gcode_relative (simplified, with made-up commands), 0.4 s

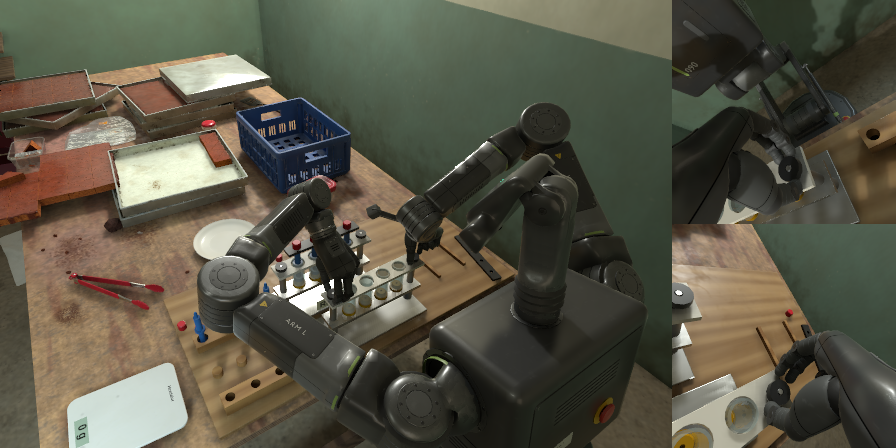R 438 -113 168, 0 0 -100, 58 -82 0, 31, tips 18 26 123, 23 72 125, 6 72 125, -10 40 66, -22 39 60. L 437 120 169, 0 0 -100, 100 8 0, 25, tips 15 -25 125, 24 -66 125, 6 -64 125, -10 -43 56, -22 -42 51. Base. Camera -122 467 886, 66 -42 -62, -53 -85 1

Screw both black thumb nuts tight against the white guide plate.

T1 G91 G1 X0.0 Y0.0 Z0.0 A0.0 B0.0 C0.0 S33.4
T1 M100 (thumb) -2.7 -2.4 1.1
T1 M100 (index) 0.2 0.3 1.1
T2 G91 G1 X-0.6 Y0.0 Z0.0 A0.0 B0.0 C0.0 S34.6
T2 M100 (thumb) 0.1 2.2 0.1
T2 M100 (index) 0.0 -4.3 0.0
T2 M100 (middle) 0.0 -6.5 -0.1
T2 M100 (ring) 0.2 2.5 4.6
T2 M100 (little) 0.2 1.6 4.9
